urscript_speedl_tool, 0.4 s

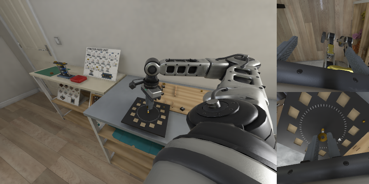R 56 335 362, 0 100 0, -39 1 92, 20. L -425 111 -88, 0 100 0, 66 0 75, 110. Base. Head -49 34. Camera 428, 0 57 82, 100 0 0

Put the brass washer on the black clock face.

speedl(in_tool([0.003, 0.002, 0.064, 0.00, 0.00, 0.00]), a=5) # right
rq_move(254) # right
speedl(in_tool([0.000, 0.000, 0.000, 0.00, 0.00, 0.00]), a=5) # left
rq_move(0) # left
set_base([0.000, 0.000, 0.000])
set_head([0.00, 0.00])
